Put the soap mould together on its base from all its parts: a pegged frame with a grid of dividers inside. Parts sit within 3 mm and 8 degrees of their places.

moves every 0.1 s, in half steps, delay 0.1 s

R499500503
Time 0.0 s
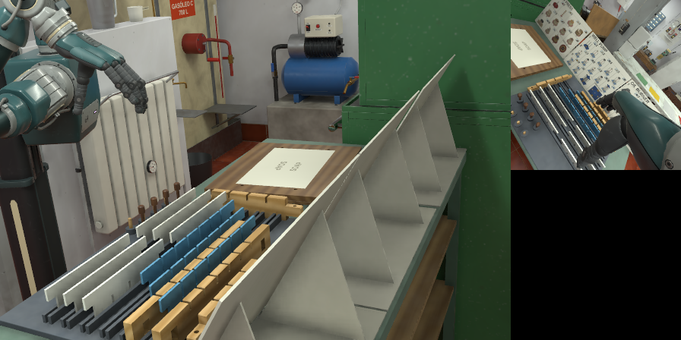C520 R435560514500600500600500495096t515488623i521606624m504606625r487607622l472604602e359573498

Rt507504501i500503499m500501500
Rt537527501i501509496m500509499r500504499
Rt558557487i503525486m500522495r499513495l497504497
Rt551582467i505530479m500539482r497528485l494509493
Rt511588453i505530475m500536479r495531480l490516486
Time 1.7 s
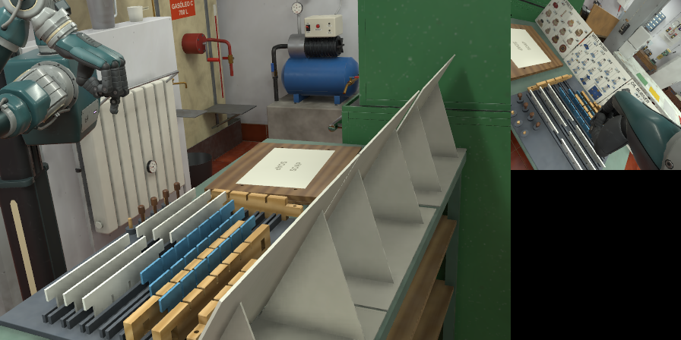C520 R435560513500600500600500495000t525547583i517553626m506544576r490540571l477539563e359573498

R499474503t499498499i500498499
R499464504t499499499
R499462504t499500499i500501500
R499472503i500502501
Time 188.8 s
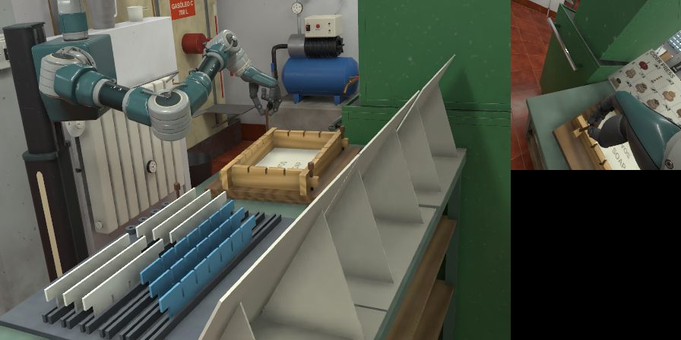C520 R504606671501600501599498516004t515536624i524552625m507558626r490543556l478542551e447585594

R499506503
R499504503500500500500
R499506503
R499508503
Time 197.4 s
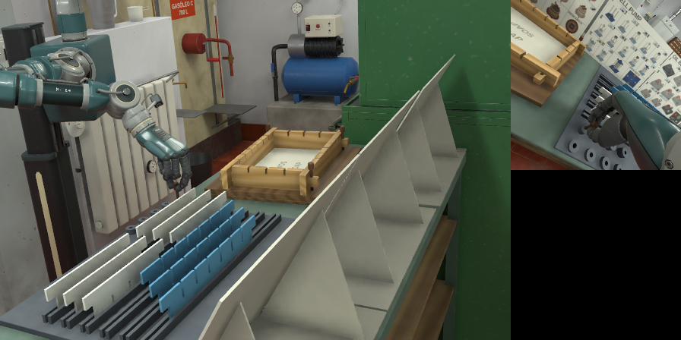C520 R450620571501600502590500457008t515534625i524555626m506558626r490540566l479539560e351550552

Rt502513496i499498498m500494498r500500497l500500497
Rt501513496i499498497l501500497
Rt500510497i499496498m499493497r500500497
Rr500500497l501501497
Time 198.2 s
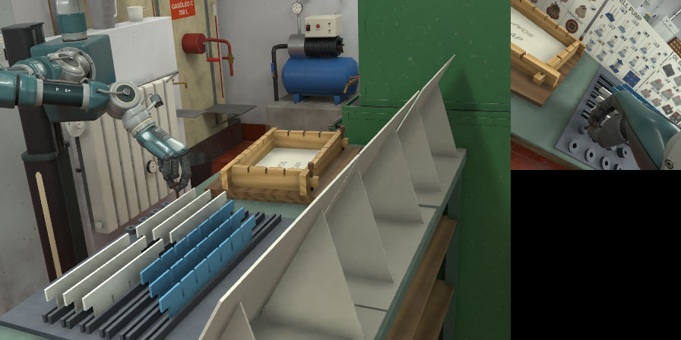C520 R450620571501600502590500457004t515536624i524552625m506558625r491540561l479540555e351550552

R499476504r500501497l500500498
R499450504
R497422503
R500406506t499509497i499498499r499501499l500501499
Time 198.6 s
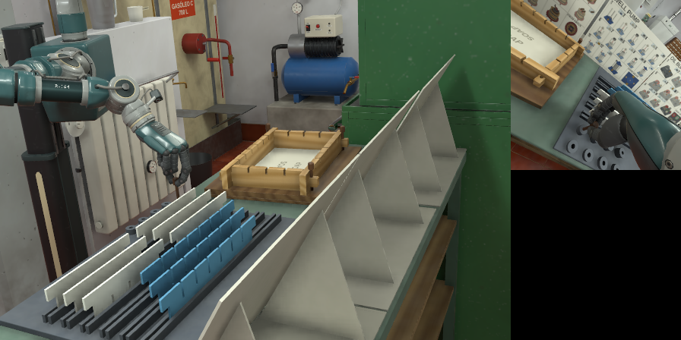C520 R450615571501600502590500457004t515536624i524553625m506558625r490541557l479540552e350550553

R517408522
R536424541502496499500t499511497i499497499m500492497r499501499
R557450560503494501500t500512496m500491496r500502499l500501499
R569472571501494502500t500513496i499495499
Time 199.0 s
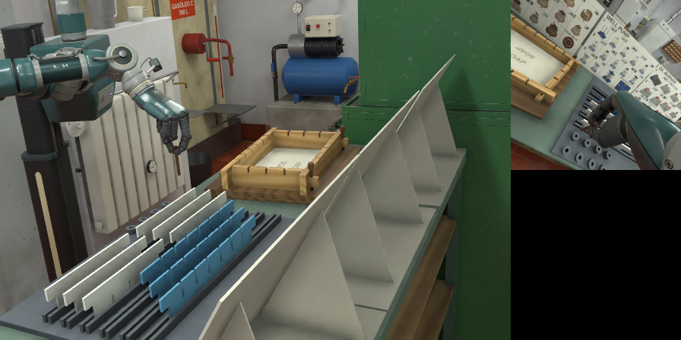C520 R454598574501600502591500458004t515536624i523553625m506558625r490541557l478541551e354552552

R573492578500494500500i499495498m500490495
R573500578500494500500i499496498e634580499
R570512576500494500500t499511497i499497499m500491496e626566514
R565522572t499509497i500499499m500492496
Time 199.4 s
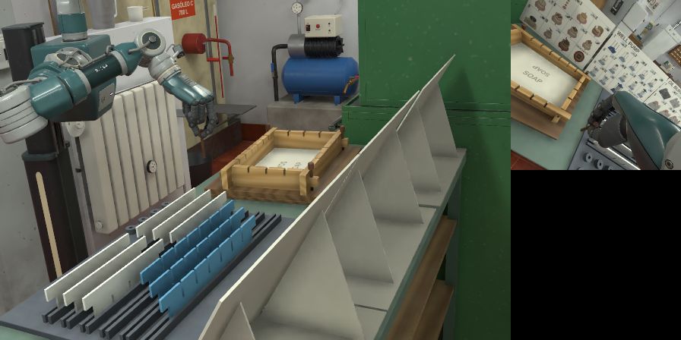C520 R466595587501600503592500461004t515536624i523552625m506558625r490543556l478542551e381569548

R545536551500496500500
R524538528
R506526513t499510497
R500510506t499511497
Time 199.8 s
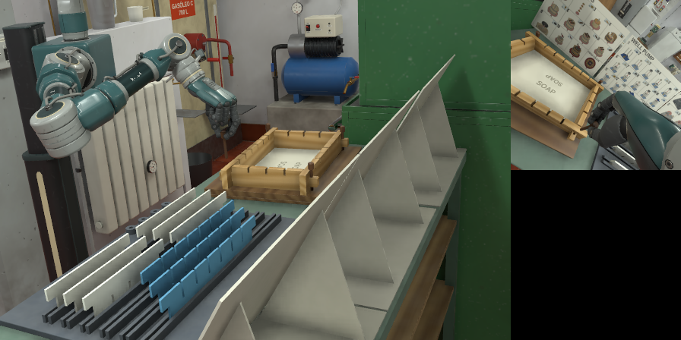C520 R478600599500600503593501464005t515535624i524553624m507558625r490543556l478542551e397578552

Rm499491496
hold
R497498503498500501500
R492498507494500502500t500512496m499490495
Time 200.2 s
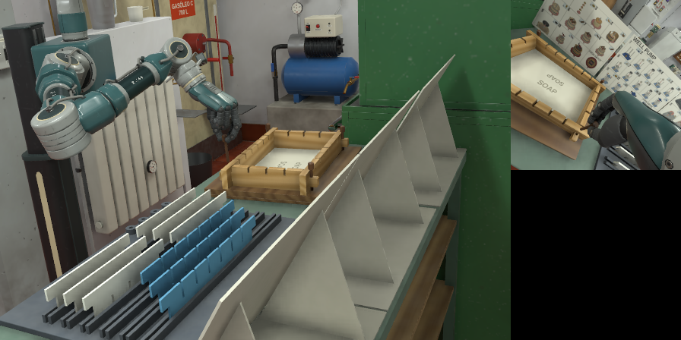C520 R478602600500600503593501464005t515536624i524553624m507558625r490543556l478542551e397578552

R488500510491500505500
R490516509
R495528506497500503500m499489495
R498524501t499512496
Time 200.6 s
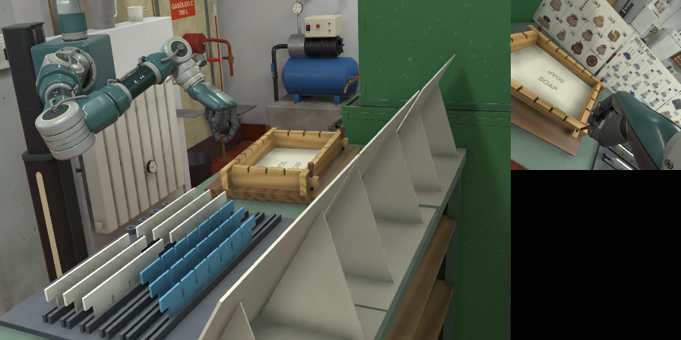C520 R477603601498600499593501465004t515536624i524553624m506558625r490543556l478542551e399579553

hold
R499500503t499513496
Rm500489494
hold
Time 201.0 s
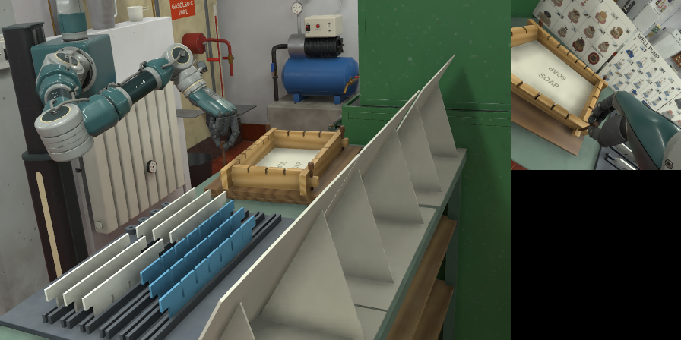C520 R477607600498600498593502464004t515536624i524553624m506558625r490543556l478542551e398580553

R499500503
R501504502
R501506502
R499506503
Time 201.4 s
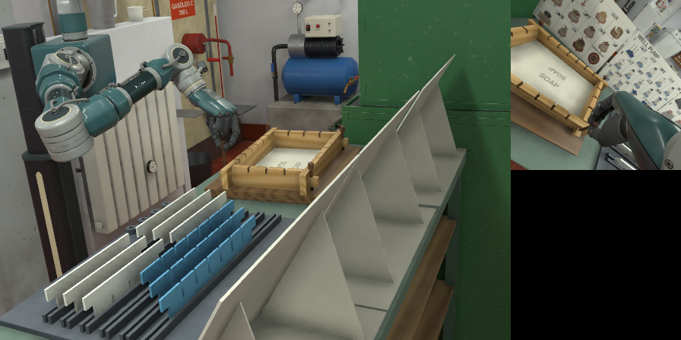C520 R477607601498600498593502464004t515536624i524553624m507558625r490543556l478542551e398580553

R499504503
R499504503
R499506503
R499508503
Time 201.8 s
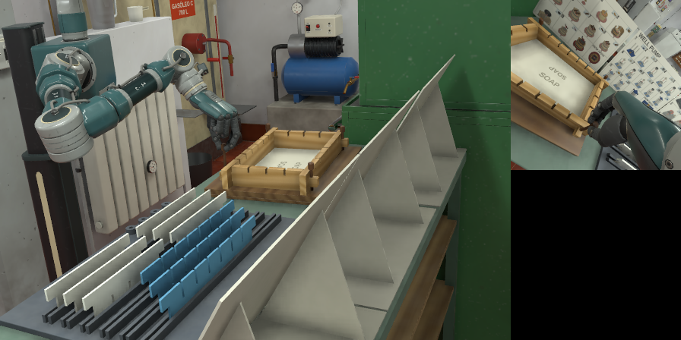C520 R477608601497600498593502464004t515536624i524553624m507558625r490543556l478542551e398580553

R499510503
R499510503
R499510503
R499510503
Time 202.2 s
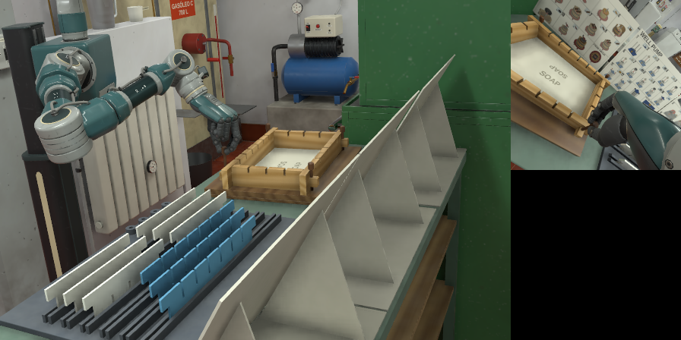C520 R477610601497600498593502464004t515536624i524553624m507558625r490543556l478542551e397581553

R499510503
R499508503
R499508503
R499510503
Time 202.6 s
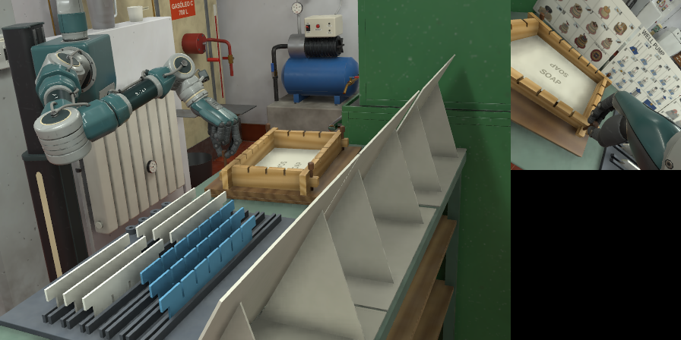C520 R477613601497600498593502464004t515536624i524553624m507558625r490543556l478542551e397581553

R499510503
R499510503
R499510503
R499510503
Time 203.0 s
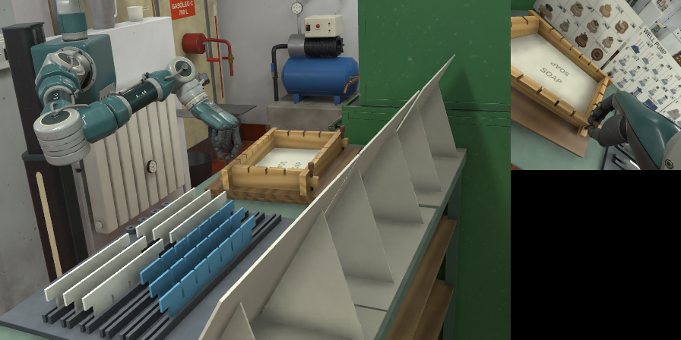C520 R477615601497600498593502464004t515536624i524553624m507558625r490543556l478542551e397582553

R499508503
R499508503
hold
R499502503
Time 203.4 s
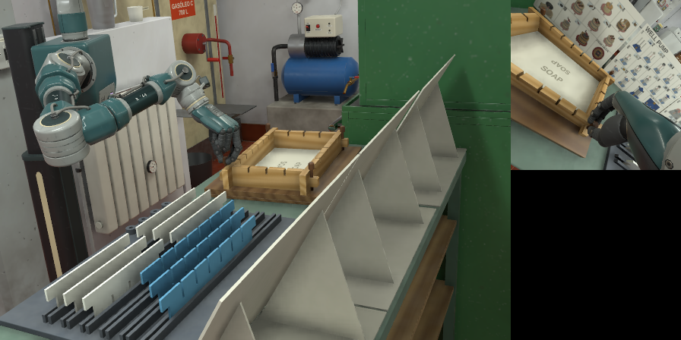C520 R477617601497600498593502464004t515536624i524553624m507558625r490543556l478542551e396583553

hold
hold
Rt500507498i499499500m499494498
Rt500501500i500501500m500499500
Rt500499500m500501500
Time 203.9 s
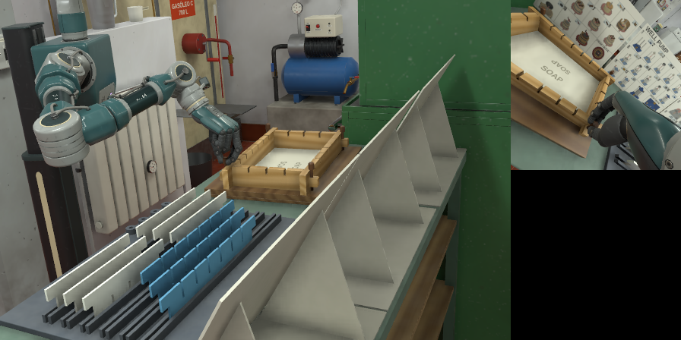C520 R477617601498600498593502464004t515536624i524553624m507558625r490543556l478542551e396583553

Rt500498500i500502500m500502500
Rt500498500i500502500m500502500
Rt500498500i500503500m500503500
R497498503t500494499i500509500m500507499r500499504l500499503
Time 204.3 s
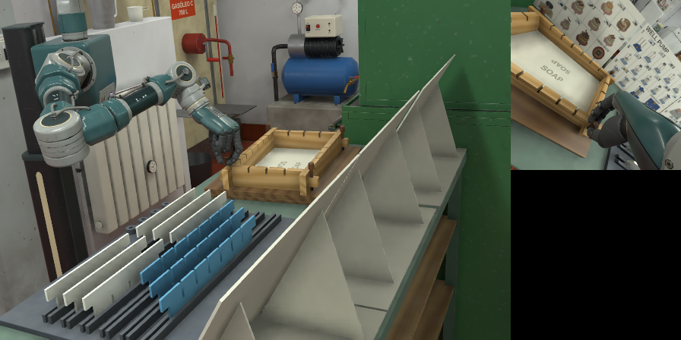C520 R477617601497600498593502464009t515533625i524555625m507560626r490543556l478542551e396583553

Rt500495500i500509501m500505500
Rr500498507l501498506
Rt500499500l500499503
Rr500500503l500500503
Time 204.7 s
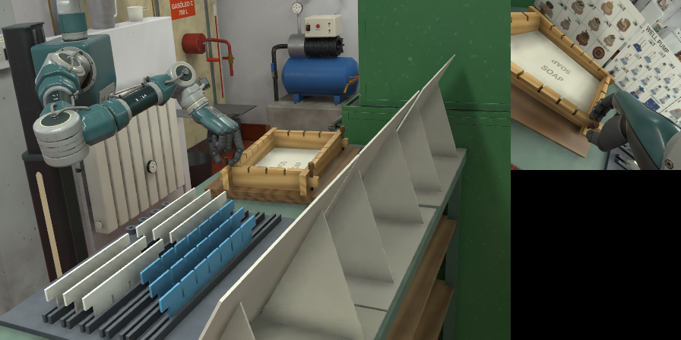C520 R477617601498600498593502464022t515528625i524564625m507566625r490542560l478540554e396583553

Ri500501500r500500502l500500502
R498486501r500500502
R496462495i500501500
R493448473t500505500i500496500m500495500r500499502l501499502
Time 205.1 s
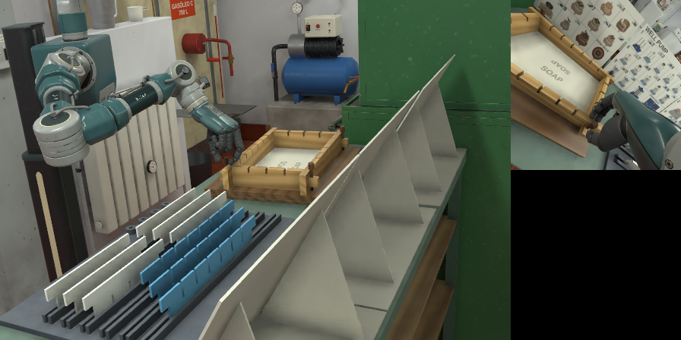C520 R477616601497600498593502464022t515528624i524565625m507566625r490541565l478540558e396582553

R489450438500502500500t500504499i500498499m500498499r500499501l501499501
R486464408502502499500t500501500i500498500m500498500l501499501
R482478397501502497500t500501500i500499500m500499500
R483490392501504497500t501506499i499497500m500496499r500500499l500500499
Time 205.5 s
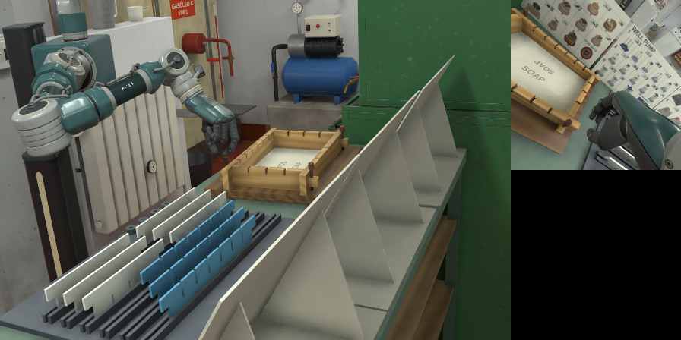C520 R475607586498600499593502463016t515531624i524563625m507563625r490540566l479539559e388575550

R483496392t500500501i499500500m500499500r500501500l500501500
R483498394t500504499i500498499m500497499
R483498394500502500500t500499501i501500501m500500501r500500501l500500501
R483498394501504497500t500504499i500498500m500498500r500499500
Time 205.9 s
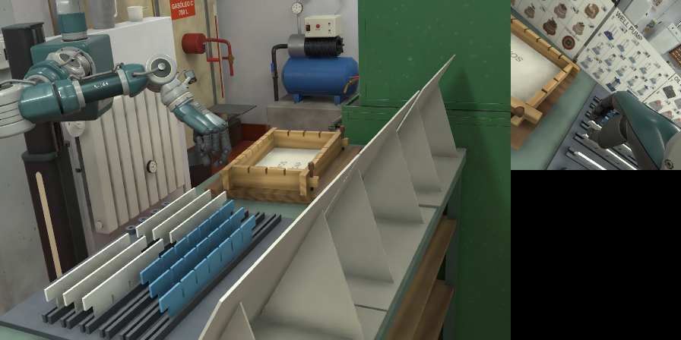C520 R472606564498600500592501462011t515534624i523561625m507560625r490541566l479539559e372565548

R483498392501504497500t501508498i499496499m499496499r500500497l500500498
R481498393t500498500i500499500m500501500r499500500l501500500e470482503
R483498394500502500500i500501501r500500501l500500501e484492503
R484498396501504497500i501502501m500503501e490496501
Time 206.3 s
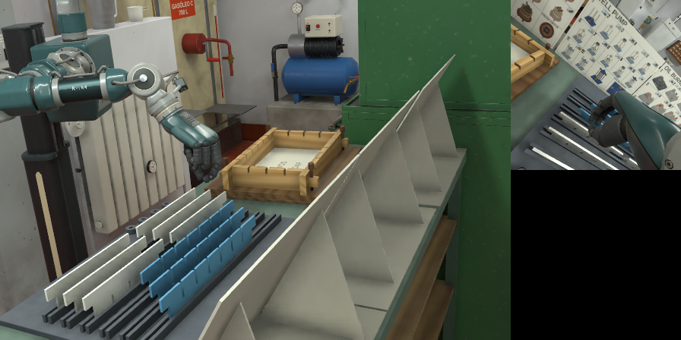C520 R469607542499600501592501460006t516537623i523559625m506559625r490540565l479539559e364558549

R483500394
R482508397501504497500
R483520400
R487532420
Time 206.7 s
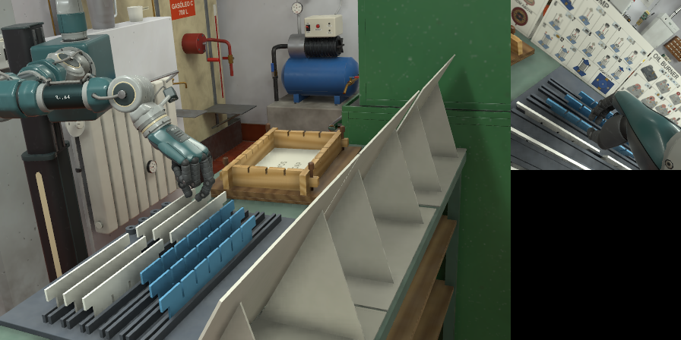C520 R467608519501600502590500457012t515533624i524560626m506561625r490540566l478539560e363558549

R491542451
R496538480
R497520497
hold
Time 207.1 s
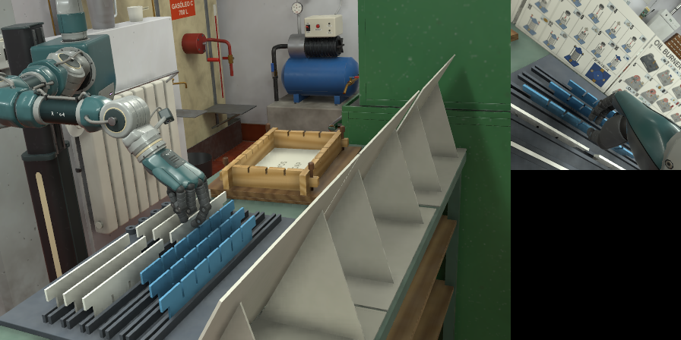C520 R466615510501600502590500457012t515533624i524560626m506561625r490540566l478539560e366560549

R497498503500502500500
hold
hold
R500512500
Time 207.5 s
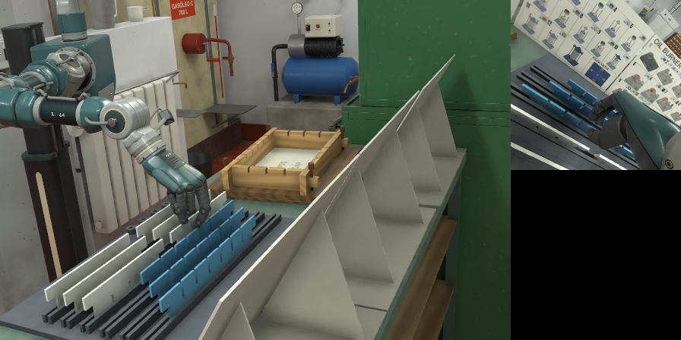C520 R465616509501600502590500456012t515533624i524560626m506561625r490540566l478539560e366560549

R502526499
R500534500
R499532503
R499518503
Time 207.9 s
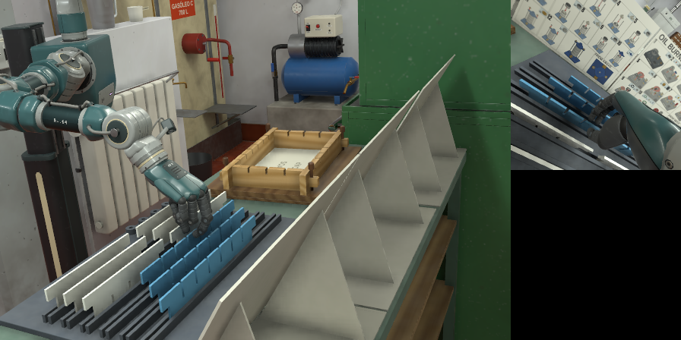C520 R466621509500600502590501456012t515533624i524560626m506561625r490540566l478539560e367561548

hold
R499498503
Rt500502500i500497500m500497500
Rt500504500i500494500m500495500
Rt500504500m500495500
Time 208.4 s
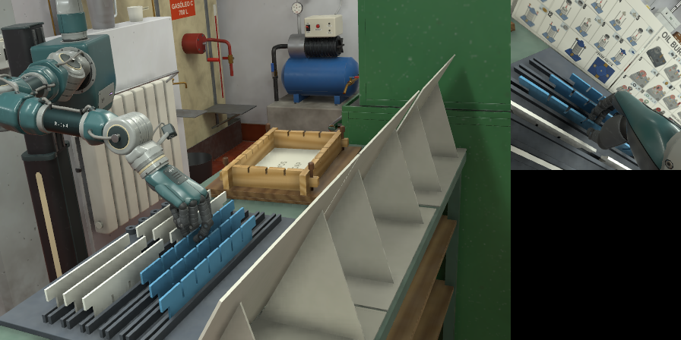C520 R466623509501600502590500456010t515534624i524559626m506559625r490540566l478539560e367561548

Rt500504500i500494500m500495500
Rt500504501i500495500m500495500
Rt500501500i499498499m500497500
Rt500505498i499497498m500498498r500500499l501500499
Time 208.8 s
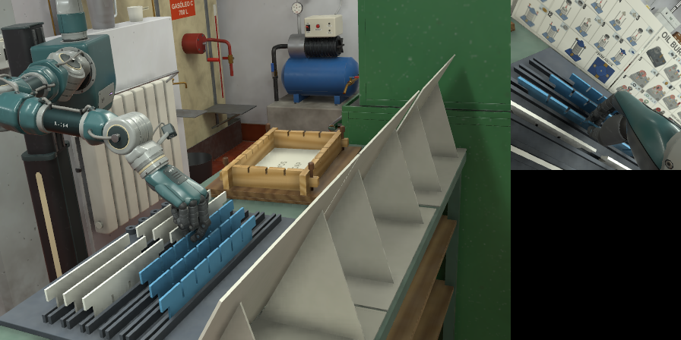C520 R466623509501600502590500456002t515537625i525553626m506554626r490540566l478539560e367561548

R499500503498500501500t501511495i498495497m500497497r500500497l501500497
Rt501515494i498493497m500495497
Rt501513495r500500497l501500497
Ri498492497r500500497l501500497
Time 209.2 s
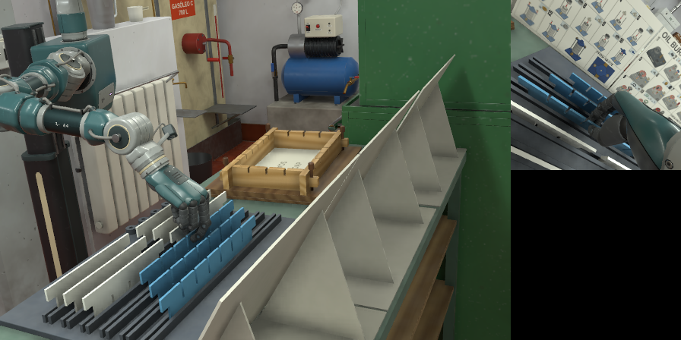C520 R466623509500600501590500456000t515539624i524553625m507553625r490540564l479539557e367561548

Rr500500497
Rr500500497l500500498
Rr500500497l500500498
hold
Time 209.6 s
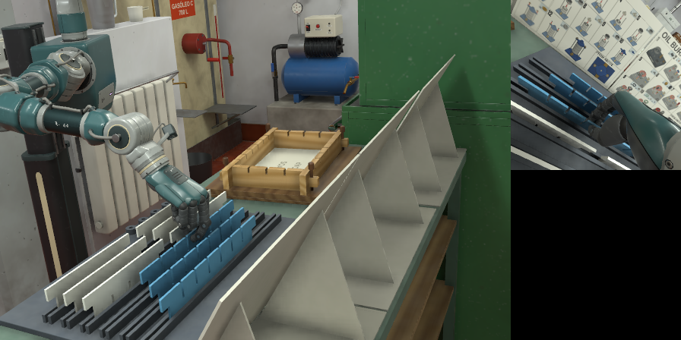C520 R466623509500600501590500456000t515539624i524553625m507553625r491540560l479539554e367561548

R497496503r500501498l500501498
hold
hold
Rr499501499l500501499
hold
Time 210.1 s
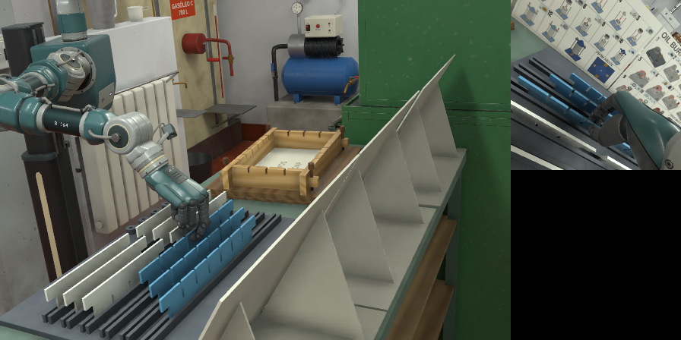C520 R466623509500600501590500456000t515539624i524553625m507553625r490541557l479541552e367561548

hold
R497472505r500501499l500501499
R497442505
R497410503
R499396509r500502499
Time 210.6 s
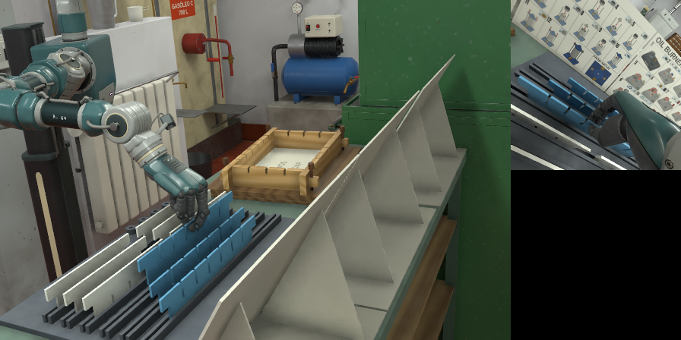C520 R466616509500600501590500456000t515539624i524553625m507553625r490542556l478542551e366560549

R514402531
R530424560500498500500
R546452584500496500500
R551474595499494498500
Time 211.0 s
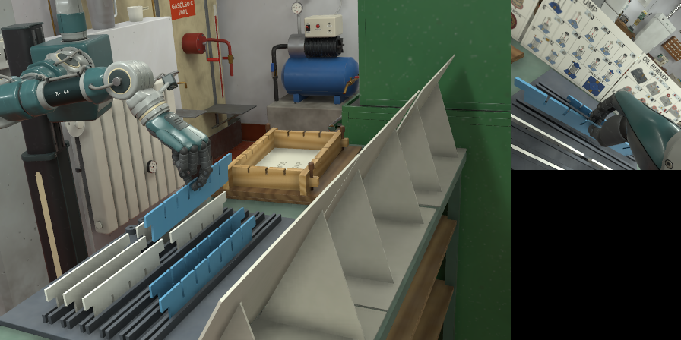C520 R470598517501600501590500457000t515539624i524552625m507553625r490543556l478542551e367561548

R555488600
R552494599499496498500
R553498601500496500500
R553500601500494500500
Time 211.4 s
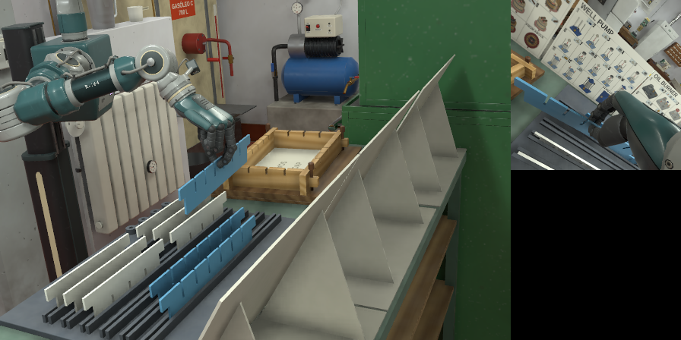C520 R481596537502600501592499460000t515539624i524552625m507553625r490543556l478542551e375566548

R555498600499494498500
R555498600499494498500
R553498601e572524515
R553498601500496500500t502512496i499494498m499494497e576522520
